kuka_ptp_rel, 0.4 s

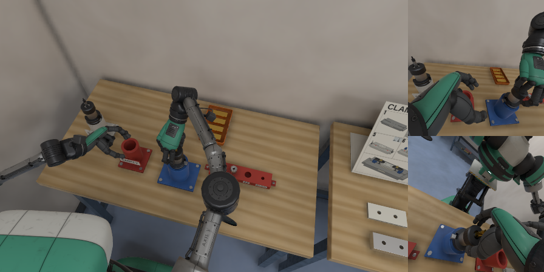R joints 103 13 -94 50 126 -113 -124, 514 -70 195, 1 2 -100, -98 21 0, 56, tips 15 11 125, 24 82 125, 7 82 125, -10 41 66, -21 39 59. L joints 46 65 -35 134 55 -57 88, 481 105 223, 14 -70 -70, -98 -20 0, 62, tips 15 -9 124, 24 -85 125, 6 -85 125, -10 -40 66, -21 -40 60. Torso joints 235. Base. Camera 93 -269 1046, 51 12 -85, 25 -97 1

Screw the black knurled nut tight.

R: PTP_REL {A1 -0.26, A2 6.17, A3 0.53, A4 6.56, A5 4.01, A6 9.06, A7 14.49}
R: GRIP(42.8)
R: SET_thumb({thumb_x 0.1, thumb_y 5.4, thumb_z -0.7})
R: SET_index({index_x 0.0, index_y -1.1, index_z 0.1})
R: SET_middle({middle_x -1.0, middle_y -1.9, middle_z -0.8})
R: SET_ring({ring_x 0.0, ring_y 0.2, ring_z -1.3})
R: SET_little({little_x -0.2, little_y 1.1, little_z -1.0})
L: PTP_REL {A1 -0.16, A2 -0.10, A3 -0.16, A4 0.04, A5 -0.34, A6 0.02, A7 0.11}
L: GRIP(61.7)
SET_torso({t1 1.3})
